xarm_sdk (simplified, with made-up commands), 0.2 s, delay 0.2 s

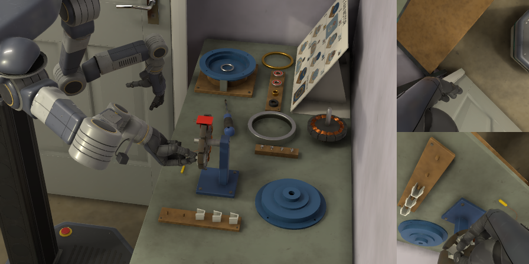R 468 -105 935, 100 6 -5, -6 27 -96, 0, tips 15 39 123, 16 55 125, 6 45 63, -10 43 56, -22 41 51. L 185 423 743, -71 19 -68, -69 1 72, 96, tips 15 12 123, 21 -106 124, 4 -106 125, -12 -107 122, -28 -104 102. Base. Camera 719 -1451 2082, -14 78 -61, 99 17 0
right.set_servo_cartesian([467.6, -105.1, 935.2, -92.8, 15.7, -87.6])
right.set_gripper_position(0)
right.move_thumb(15.0, 38.7, 122.5)
right.move_index(16.3, 55.0, 124.6)
right.move_middle(6.5, 45.2, 63.3)
right.move_ring(-9.9, 42.7, 56.2)
right.move_little(-21.7, 41.3, 51.1)
left.set_servo_cartesian([185.2, 422.6, 743.4, 133.3, 7.2, -98.1])
left.set_gripper_position(850)
left.move_thumb(15.1, 12.0, 123.1)
left.move_index(21.1, -105.7, 124.2)
left.move_middle(4.0, -106.2, 125.3)
left.move_ring(-12.5, -106.9, 121.5)
left.move_little(-28.1, -104.4, 102.2)
base.move(0.0, 0.0, 0.0)

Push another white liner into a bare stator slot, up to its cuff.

right.set_servo_cartesian([479.9, -108.2, 936.6, -92.4, 15.5, -88.2])
right.move_thumb(16.0, 46.9, 120.2)
right.move_index(17.8, 44.2, 121.1)
right.move_middle(6.4, 45.2, 63.0)
right.move_ring(-9.8, 42.4, 55.8)
right.move_little(-21.0, 41.4, 51.9)
left.set_servo_cartesian([186.7, 422.6, 742.9, 133.0, 7.2, -98.1])
base.move(0.1, 0.0, 0.0)
